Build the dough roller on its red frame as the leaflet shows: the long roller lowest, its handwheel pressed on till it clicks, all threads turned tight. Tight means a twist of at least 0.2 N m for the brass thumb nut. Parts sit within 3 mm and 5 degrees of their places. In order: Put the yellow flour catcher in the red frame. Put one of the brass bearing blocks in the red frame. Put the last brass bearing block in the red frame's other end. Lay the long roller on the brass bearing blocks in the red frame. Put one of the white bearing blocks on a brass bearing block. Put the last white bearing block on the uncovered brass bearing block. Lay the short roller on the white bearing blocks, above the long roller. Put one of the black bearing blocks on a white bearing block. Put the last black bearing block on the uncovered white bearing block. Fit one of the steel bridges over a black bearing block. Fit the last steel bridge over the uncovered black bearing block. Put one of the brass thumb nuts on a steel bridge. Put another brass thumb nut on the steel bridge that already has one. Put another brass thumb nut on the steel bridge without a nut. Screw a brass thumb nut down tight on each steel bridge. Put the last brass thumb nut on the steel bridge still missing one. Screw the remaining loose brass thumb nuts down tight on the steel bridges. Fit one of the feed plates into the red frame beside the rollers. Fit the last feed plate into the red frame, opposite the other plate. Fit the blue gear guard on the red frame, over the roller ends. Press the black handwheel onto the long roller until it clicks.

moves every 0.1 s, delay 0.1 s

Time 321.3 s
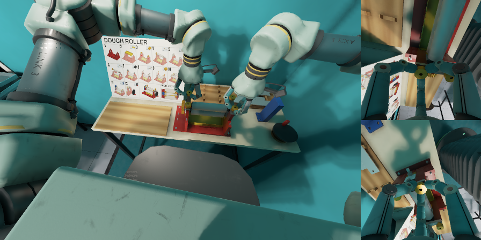C555 R556588327500600500409500458019t500482646i515508646m485509646e617529293 L512591348500600500547500412020t500518631i515492632m485492632e445517332

R498499499500574500500 L499499499500575500500
R499499499500563500500i483494492 L499499499500564500500
R499499499500547500500t500507497i491497496m509494495 L499499499500548500500t500497499i494503497m506502497
R499499499500530500500t500501500i499500500m501500500 L499499499500531500500t500499500i499500500m501500500
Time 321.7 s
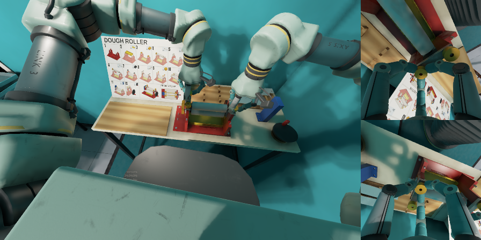C555 R556588327500600500407500536019t500482646i515509646m485509646e617534294 L512591348500600500468500405020t500519631i515492632m485492632e445516332

R499499499500511500500t500499500i501500500m499501500 L499499499500511500500t500501500i501499500m499499500
R499499499500490500500t500498500i502501500m498501500 L499499499500491500500t500503500i502499500m498499500
R499499500500469500500t500496500i503502500m497501500 L499499499500469500500t500503499i502499499m498499499
R499499500500447500500 L499499499500448500500m498499500
